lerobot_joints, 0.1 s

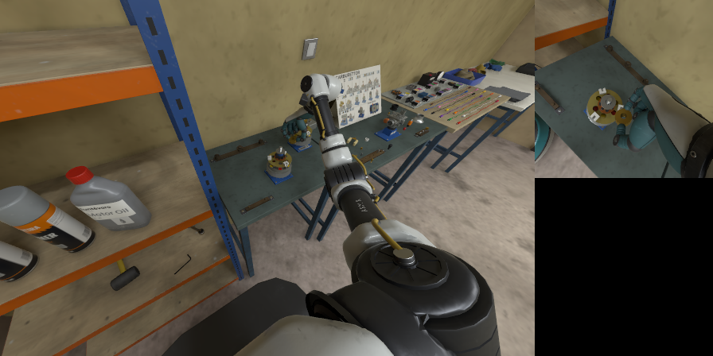R joints 51 39 73 52 -107 -16, 529 -453 182, -26 14 -96, 93 30 -21, 17, tips 17 24 107, 17 68 107, 6 45 63, -10 42 56, -22 42 51. Torso joints 360. Base. Head -31 46. Camera 75 -48 611, 57 -36 -74, -52 -85 1
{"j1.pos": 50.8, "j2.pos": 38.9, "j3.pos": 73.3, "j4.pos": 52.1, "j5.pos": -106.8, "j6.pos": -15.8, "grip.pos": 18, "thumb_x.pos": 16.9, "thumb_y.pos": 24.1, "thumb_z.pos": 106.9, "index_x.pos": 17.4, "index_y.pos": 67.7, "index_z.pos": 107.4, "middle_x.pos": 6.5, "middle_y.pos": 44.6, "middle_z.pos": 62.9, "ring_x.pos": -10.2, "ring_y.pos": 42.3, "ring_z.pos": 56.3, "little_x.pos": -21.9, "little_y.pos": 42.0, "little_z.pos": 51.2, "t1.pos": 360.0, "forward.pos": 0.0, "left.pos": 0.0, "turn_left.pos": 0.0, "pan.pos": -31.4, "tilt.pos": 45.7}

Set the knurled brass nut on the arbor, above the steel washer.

{"j1.pos": 55.9, "j2.pos": 39.5, "j3.pos": 62.0, "j4.pos": 67.0, "j5.pos": -105.9, "j6.pos": -19.3, "grip.pos": 2, "thumb_x.pos": 16.9, "thumb_y.pos": 29.6, "thumb_z.pos": 104.3, "index_x.pos": 18.4, "index_y.pos": 61.0, "index_z.pos": 105.1, "middle_x.pos": 6.5, "middle_y.pos": 44.7, "middle_z.pos": 63.0, "ring_x.pos": -10.2, "ring_y.pos": 43.2, "ring_z.pos": 55.8, "little_x.pos": -21.5, "little_y.pos": 42.0, "little_z.pos": 51.1, "t1.pos": 360.0, "forward.pos": -0.1, "left.pos": 0.1, "turn_left.pos": 0.0, "pan.pos": -31.4, "tilt.pos": 45.7}
